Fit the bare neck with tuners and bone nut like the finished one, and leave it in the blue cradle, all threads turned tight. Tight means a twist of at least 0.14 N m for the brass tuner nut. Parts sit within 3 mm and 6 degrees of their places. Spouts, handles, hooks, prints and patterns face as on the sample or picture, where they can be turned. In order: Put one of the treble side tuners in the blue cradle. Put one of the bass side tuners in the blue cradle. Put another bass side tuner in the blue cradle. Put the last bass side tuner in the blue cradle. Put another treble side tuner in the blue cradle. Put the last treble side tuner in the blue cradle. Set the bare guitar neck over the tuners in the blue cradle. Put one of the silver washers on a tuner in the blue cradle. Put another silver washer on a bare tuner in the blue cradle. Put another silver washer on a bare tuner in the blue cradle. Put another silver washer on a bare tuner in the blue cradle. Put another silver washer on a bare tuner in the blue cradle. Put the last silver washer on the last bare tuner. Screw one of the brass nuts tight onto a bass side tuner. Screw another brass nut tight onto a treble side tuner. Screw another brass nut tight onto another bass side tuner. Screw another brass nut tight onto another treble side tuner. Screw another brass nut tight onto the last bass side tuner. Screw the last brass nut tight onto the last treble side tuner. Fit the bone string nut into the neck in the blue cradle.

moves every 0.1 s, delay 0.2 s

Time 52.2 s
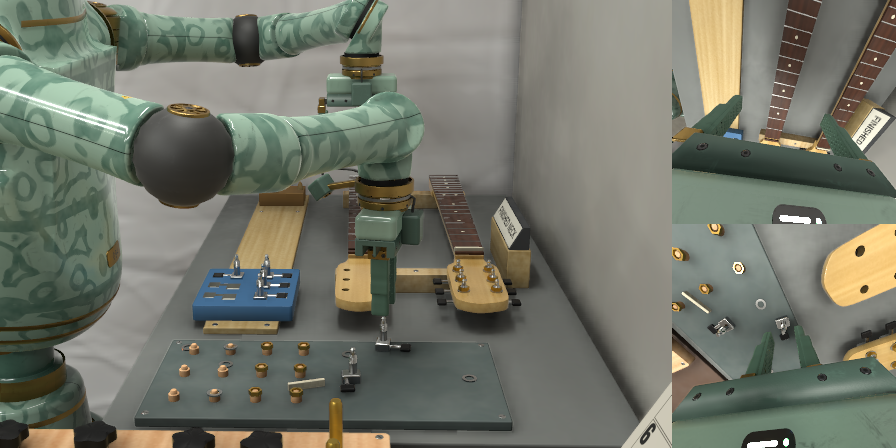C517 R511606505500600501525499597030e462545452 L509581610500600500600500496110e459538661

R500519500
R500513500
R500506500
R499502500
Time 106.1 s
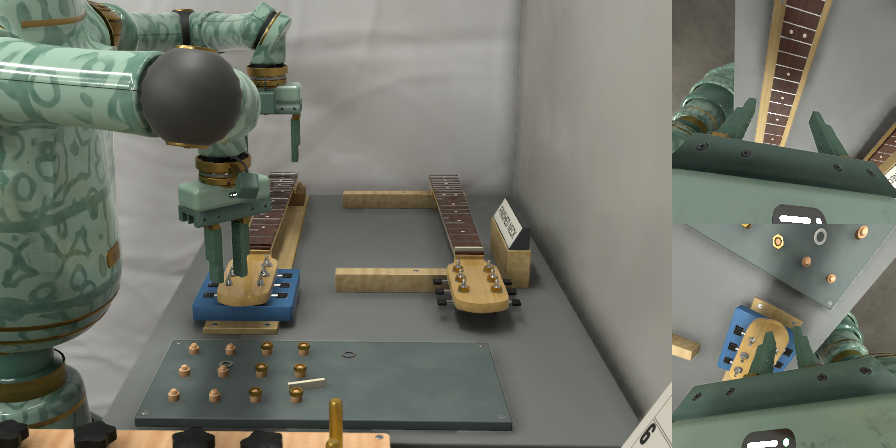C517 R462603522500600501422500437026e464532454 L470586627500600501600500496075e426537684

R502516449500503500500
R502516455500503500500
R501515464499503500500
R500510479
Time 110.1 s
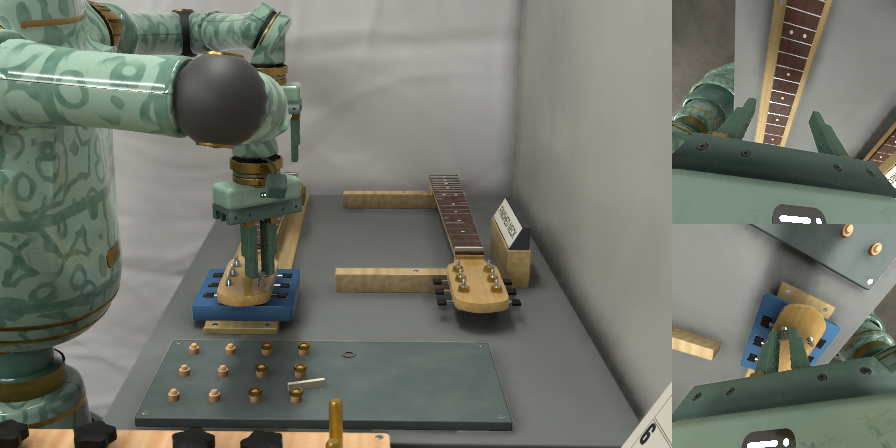C517 R471607537500600500418500443015e469535466 L470586627500600501600500496075e426537684

hold
hold
hold
hold
R500500500500500500510
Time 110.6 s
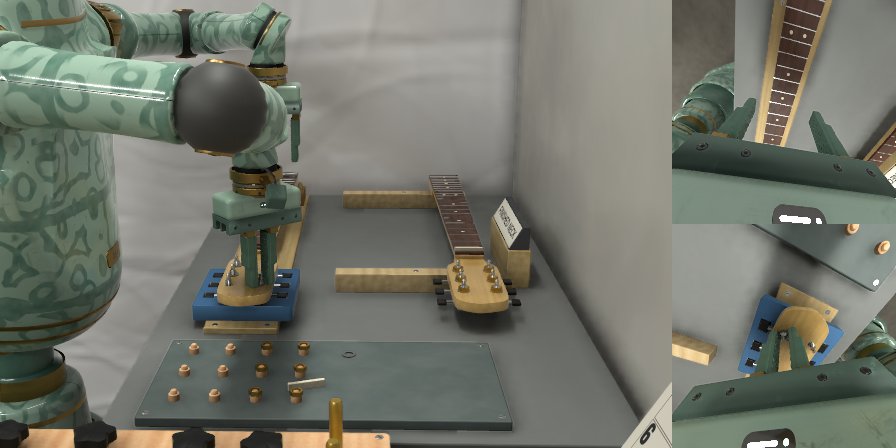C517 R471609536500600500418500443015e469537466 L470586627500600501600500496075e426537684

R500500500500500500506
hold
hold
R500497500
R503484497
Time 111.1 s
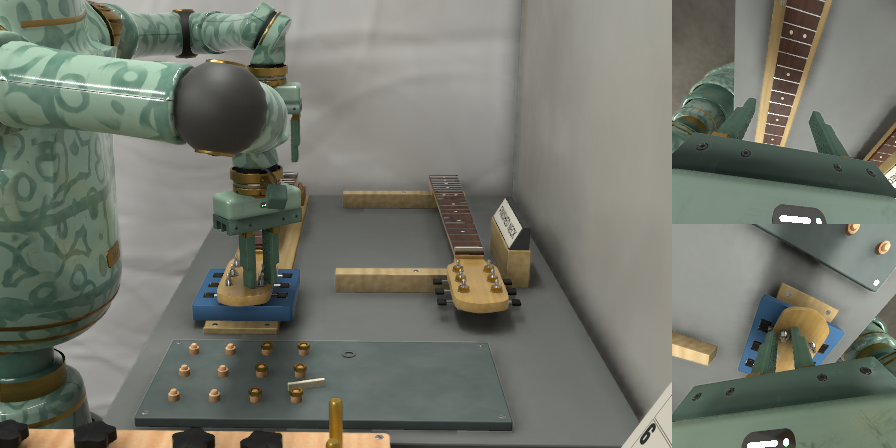C517 R471609536500600500418500443021e469537466 L470586627500600501600500496075e426537684

R507474491500500500505
R518481477
R529497464
R535509457
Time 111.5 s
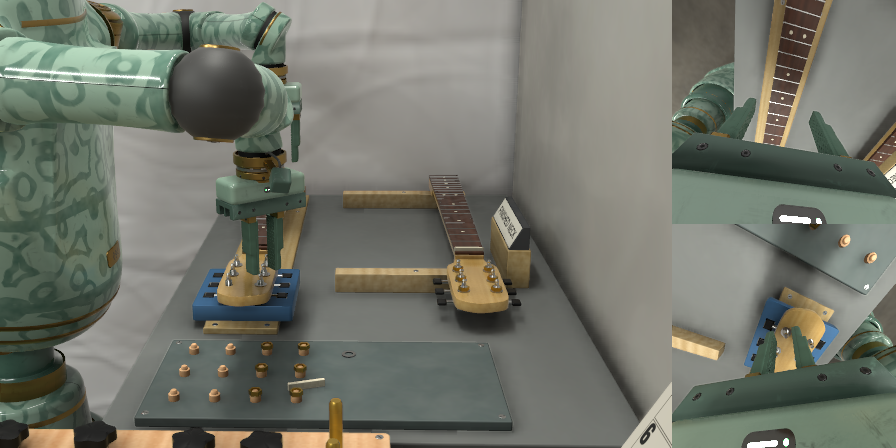C517 R473602534500600500418500443026e469533464 L470586627500600501600500496075e426537684

R535514456
R534517457
R533517458
R531516461
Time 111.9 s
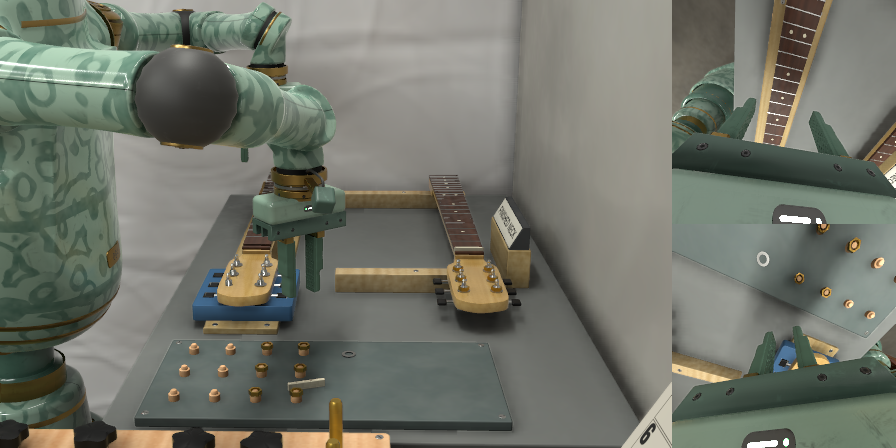C517 R487606516499600500418499443026e463532452 L470586627500600501600500496075e426537684

R527514466
R517508480
R506502492
hold
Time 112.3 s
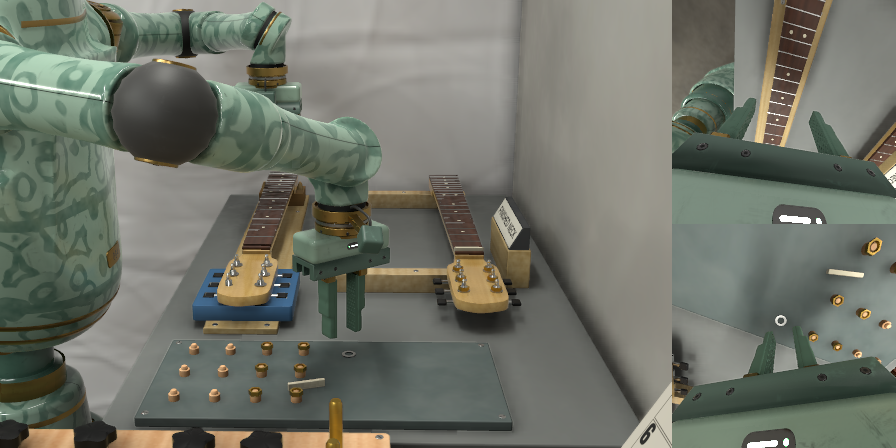C517 R500613501499600500418499443026e460534446 L470586627500600501600500496075e426537684

hold
hold
hold
hold
hold
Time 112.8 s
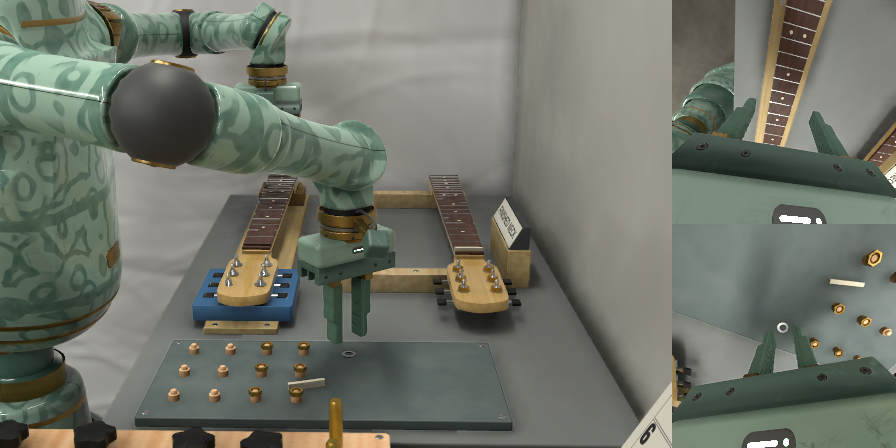C517 R500613500500600500418500443026e459535445 L470586627500600501600500496075e426537684

hold
R500510500
R501519500
R500517500
R500507500
hold
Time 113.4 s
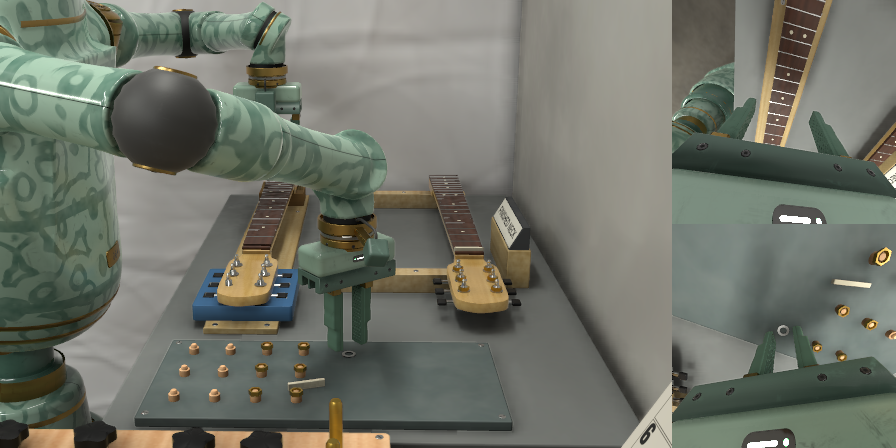C517 R500617501500600500418499443026e460537446 L470586627500600501600500496075e426537684

hold
R499500500500500500474
hold
hold
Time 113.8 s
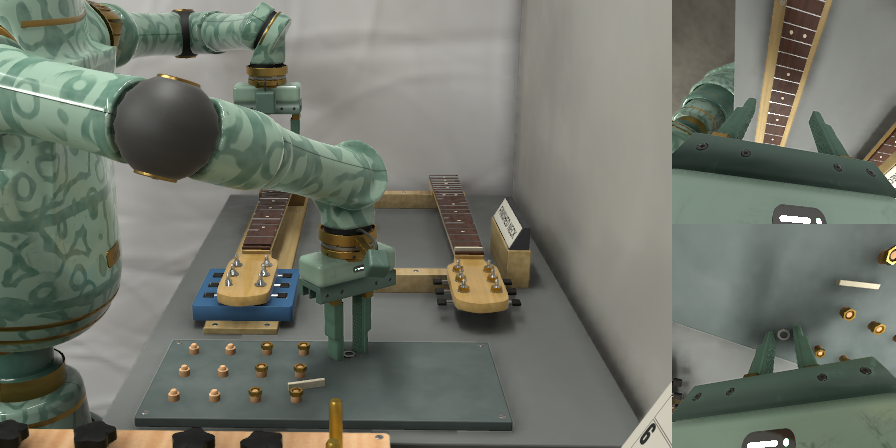C517 R500619501500600500418500443026e460538446 L470586627500600501600500496075e426537684

R500500499
hold
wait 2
R499483500
R496468503
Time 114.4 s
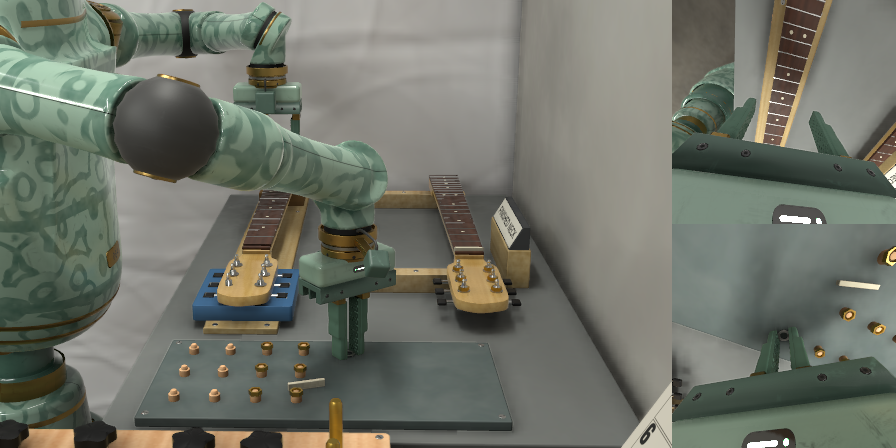C517 R500619501500600500418500443015e460538446 L470586627500600501600500496075e426537684

R483469516e499487498
R468481529
R460489536
R458491537
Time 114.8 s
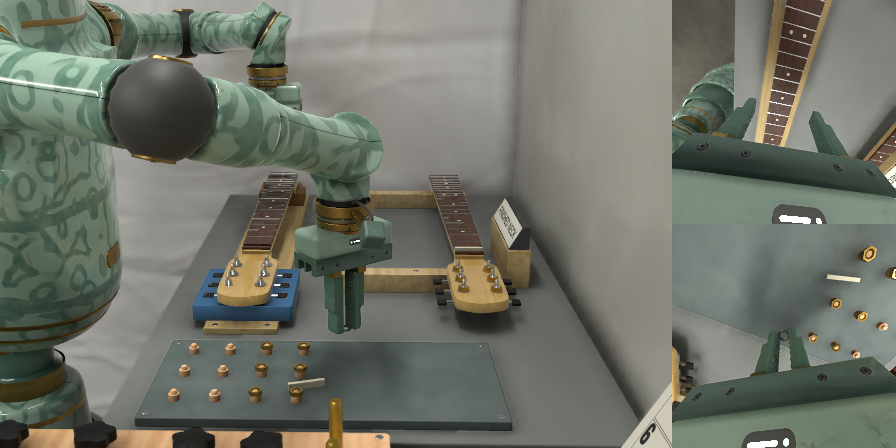C517 R498610503500600500418500443015e459533445 L470586627500600501600500496075e426537684

R458491537
R458491537
R458492538
R458493537
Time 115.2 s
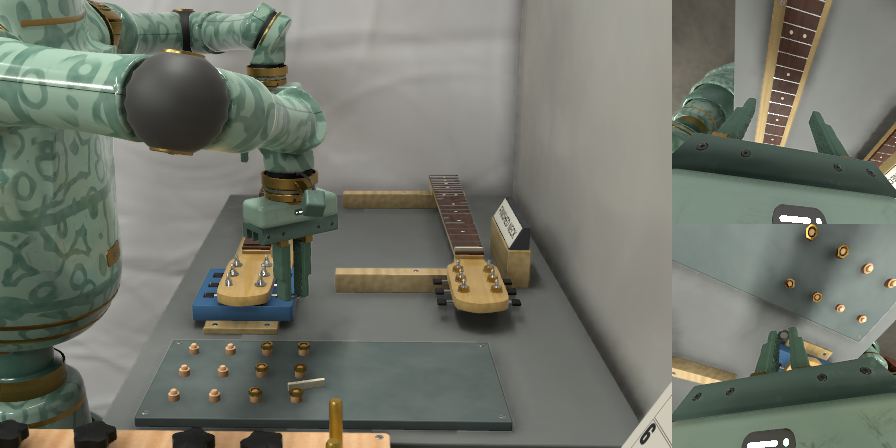C517 R481605518500600499418500443015e462533450 L470587627500600501600500496075e426537684

R464497532
R470502526
R482503515
hold
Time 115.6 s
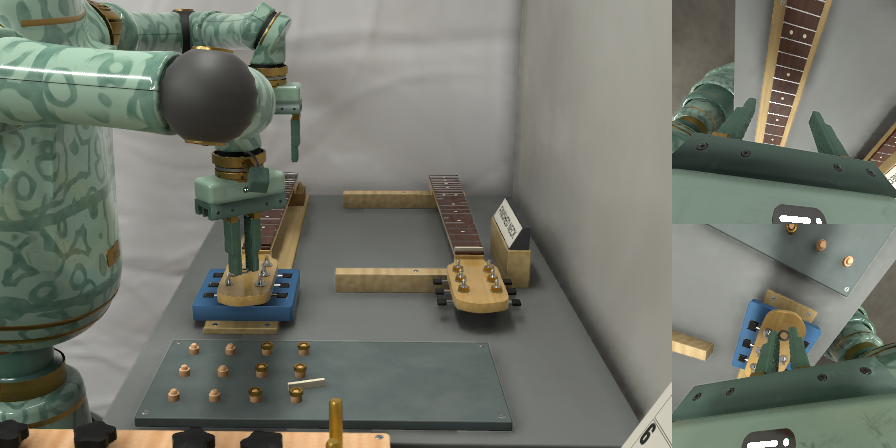C517 R465603533500600499418500443015e468533462 L470586627500600501600500496075e426537684

hold
hold
hold
hold
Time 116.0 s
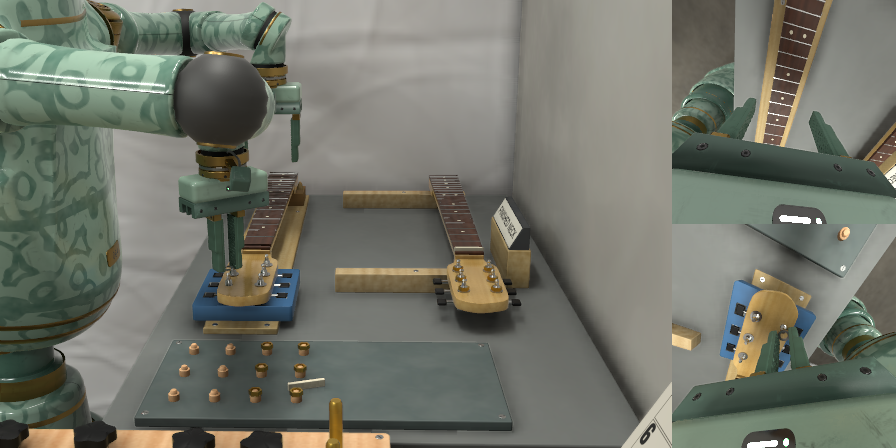C517 R460604537500600500418499443015e469535466 L470586627500600501600500496075e426537684

R500505500
R500510500
R500513500
R500512500
R500507500
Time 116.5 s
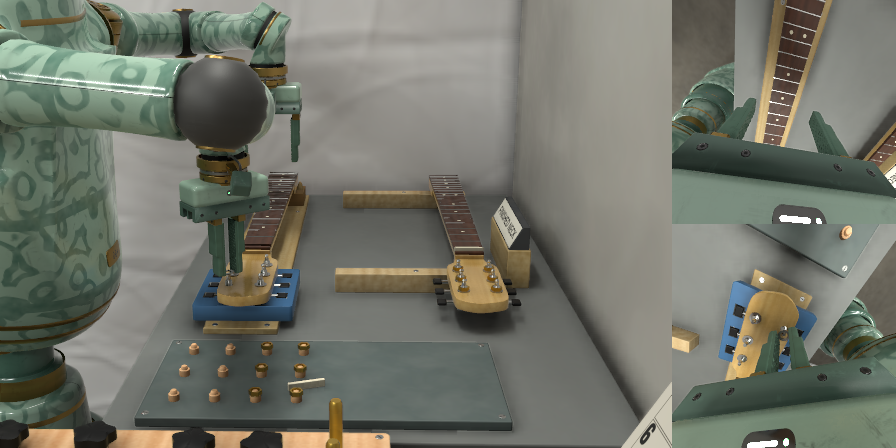C517 R460606537499600500418499443015e469536466 L470586627500600501600500496075e426537684

hold
hold
R500500500500500500510
R500500500500500500506
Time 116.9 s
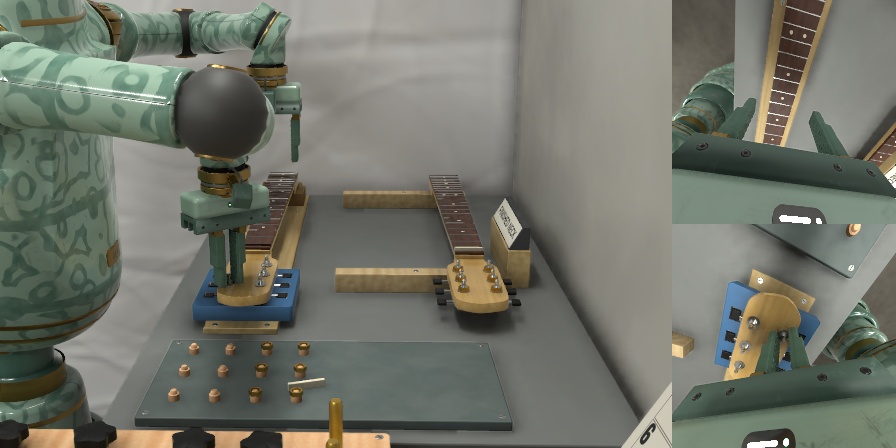C517 R460609537499600500418499443015e469538467 L470586627500600501600500496075e426537684

hold
hold
R499497500500499500500
R499487499500493500500
R500478497500487500503
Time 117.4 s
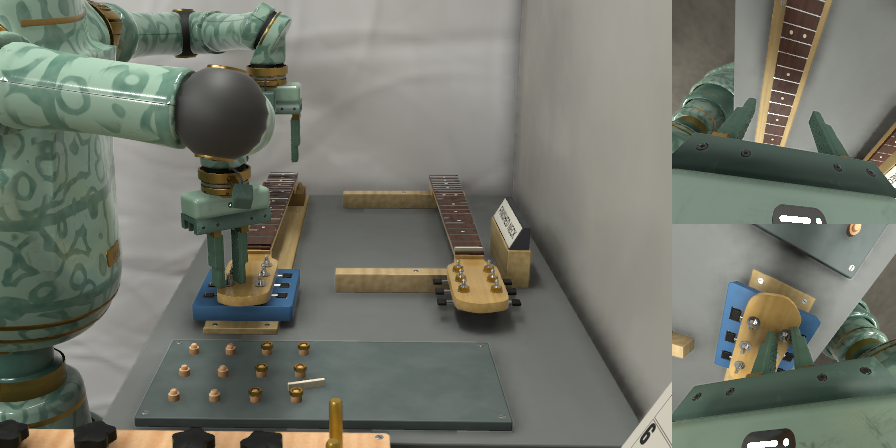C517 R460609537499600500418499443021e469538467 L470586627500600501600500496075e426537684

R504480491500483500500
R507489483500482500500
R510498475500482500500
R513502471500482500500
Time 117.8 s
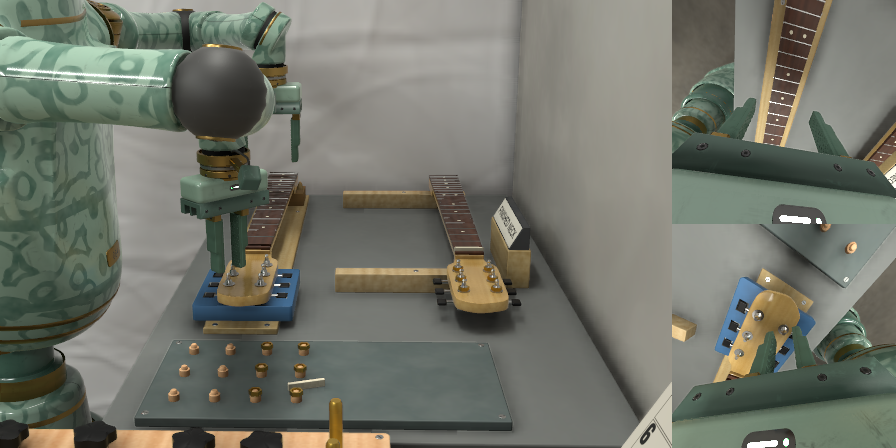C517 R461603535500600500428500431024e469532465 L470586627500600501600500496075e426537684

R513506470500482500500
R513508471500481500500
R512510471500481500500
R512510471500481500500
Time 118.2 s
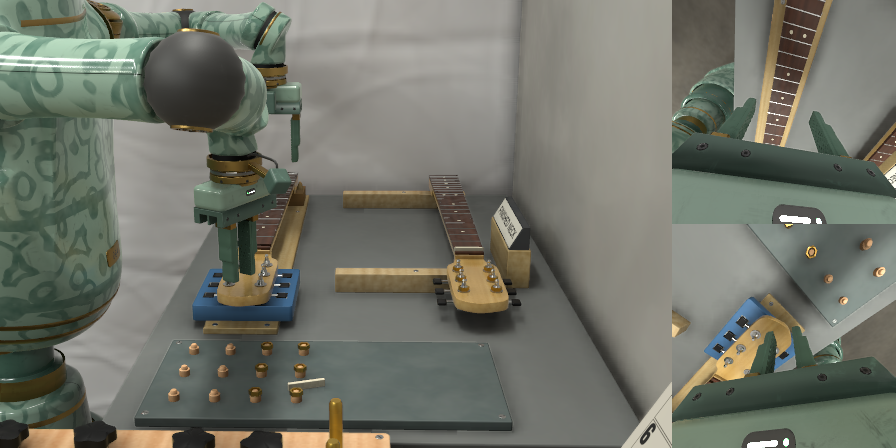C517 R466603524500600500448500414024e464528454 L470586627500600501600500496075e426537684

R512510470500481500500
R512510471499481500500
R512510472499482500500
R511509474500483500500
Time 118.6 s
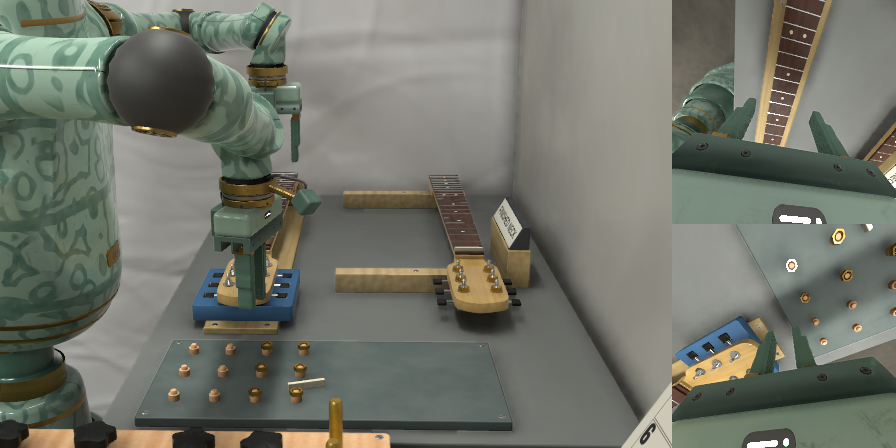C517 R471607512499600501474501403024e458527444 L470586627500600501600500496075e426537684

R508505483500490499500
hold
hold
hold
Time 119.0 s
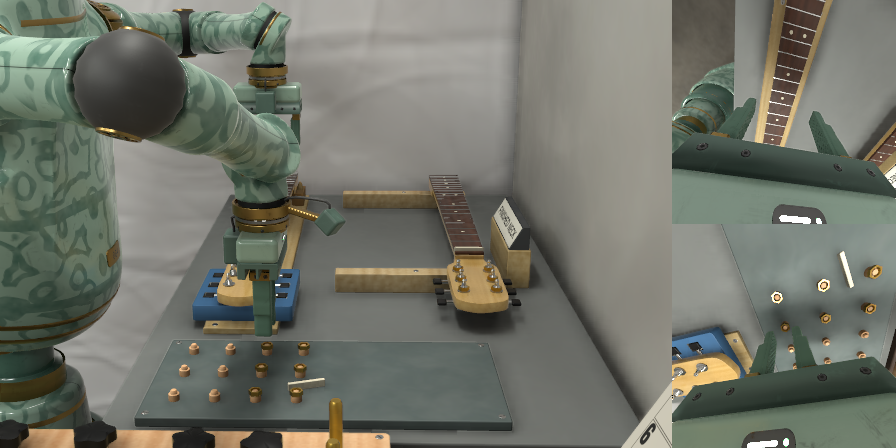C517 R475611502499600501496501400024e454527438 L470586627500600501600500496075e426537684

R499509500500498500500
R499517500500497500500
R499515500
hold
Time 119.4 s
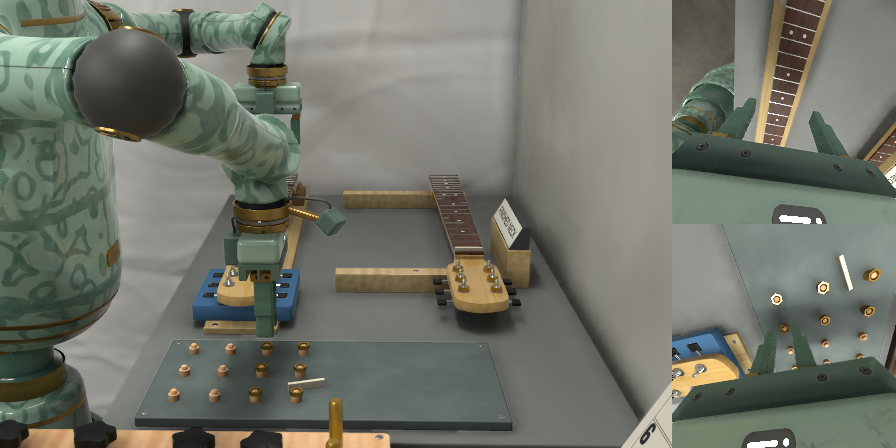C517 R475612502500600500497500400024e454528439 L470586627500600501600500496075e426537684

R500501500500500500500
hold
R500500500500500500476
hold
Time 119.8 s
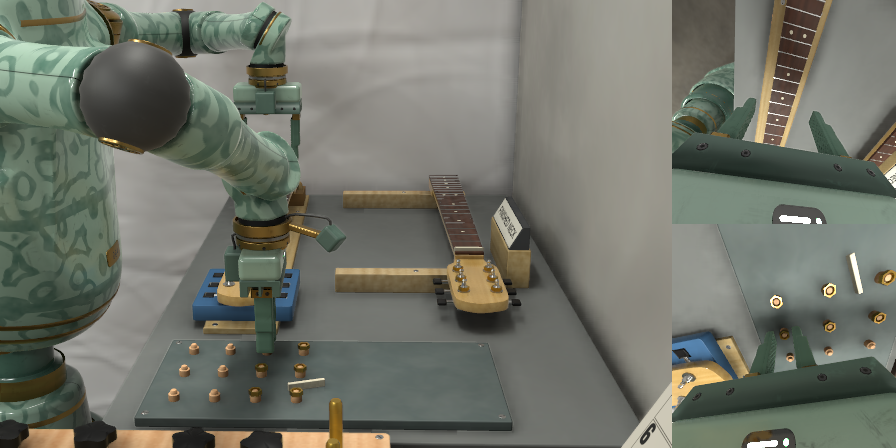C517 R475616502500600500499500400024e455530439 L470586627500600501600500496075e426537684

hold
hold
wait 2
R499485500500494500500
R499473502500487500500
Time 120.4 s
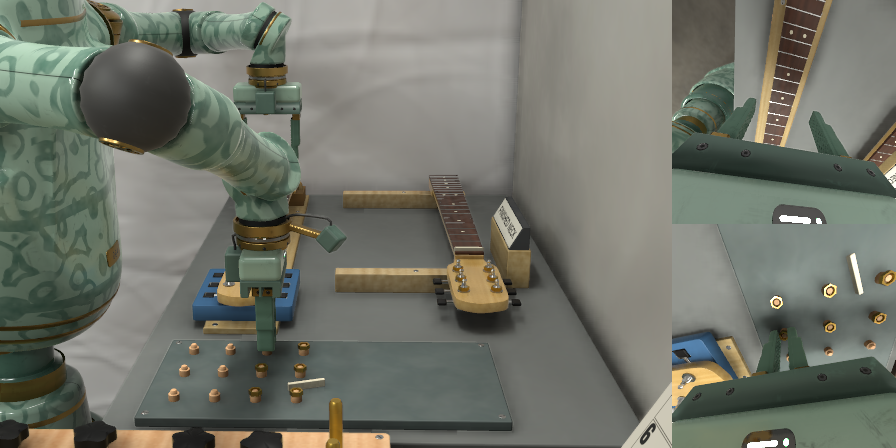C517 R475616502500600500499500400012e455530440 L470586627500600501600500496075e426537684

R498474513500483500500
R497483525500482501500
R498490535499481501500
R498494539500481500500
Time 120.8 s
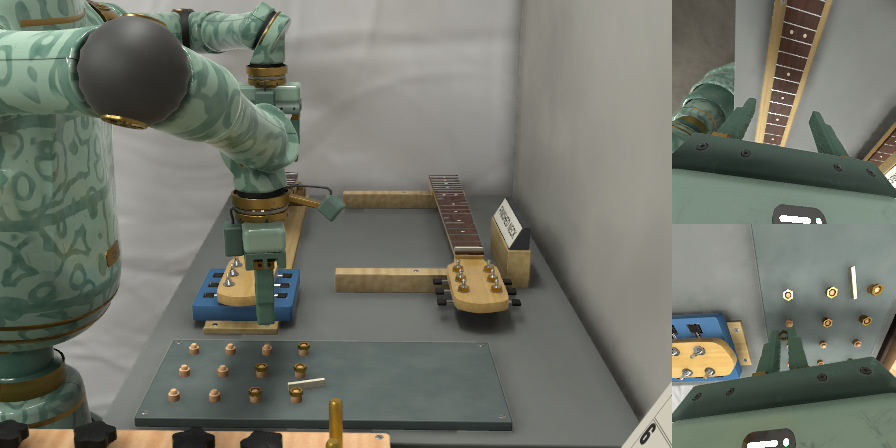C517 R475608505500600500517500401012e455525440 L469586627500600501600500496075e426537684

R497496541500481500500
R496496540501482500500
R497495540501482500500
R497495540501482500500
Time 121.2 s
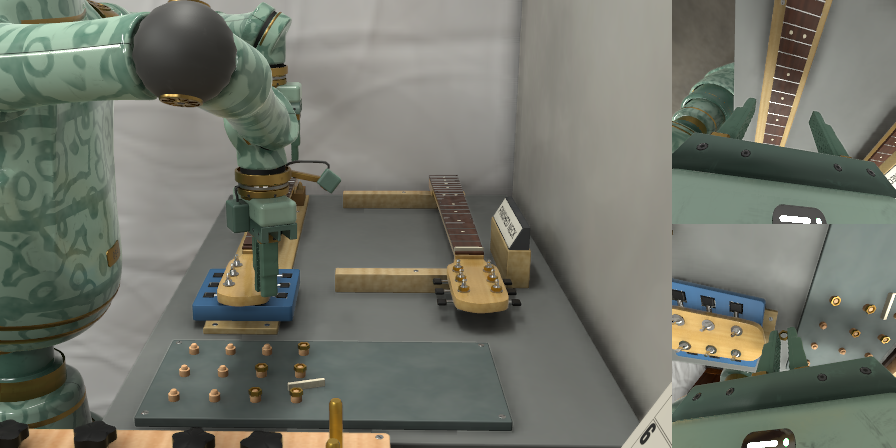C517 R474605521499600499543500410012e463522453 L470586627500600501600500496075e426537684

R497495541500481499500
R496495540500481500500
R497495540500482500500
R497496539501482500500
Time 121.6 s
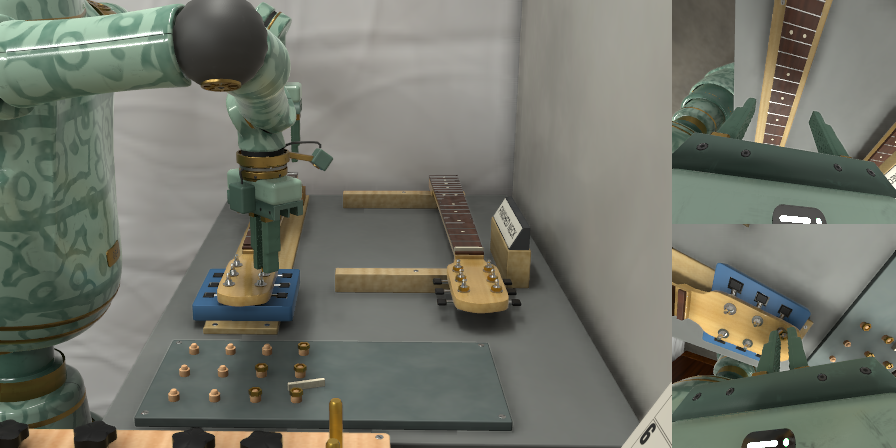C517 R473604538500600499565500424012e469521469 L470586627500600501600500496075e426537684

R497500535501482500500e504505532
R497504528501484500500
R498504517500490499500
R500501506500496499500
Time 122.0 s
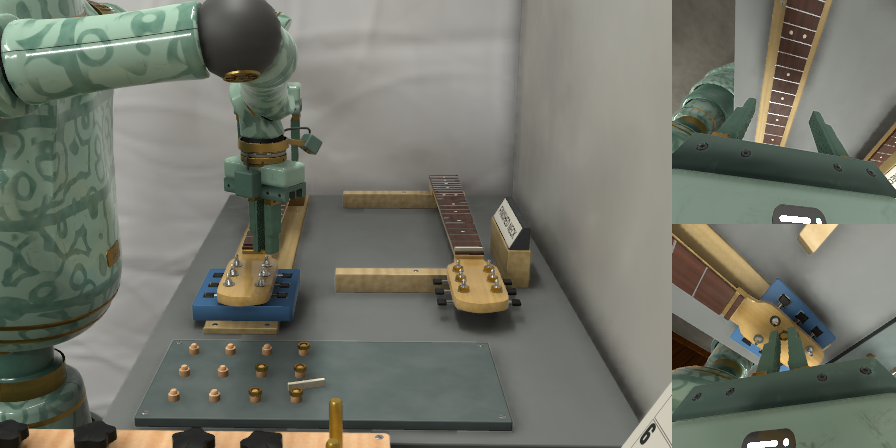C517 R472603553499600500583501444012e472521484 L470587627500600501600500496075e426537684

R500499500
hold
hold
hold
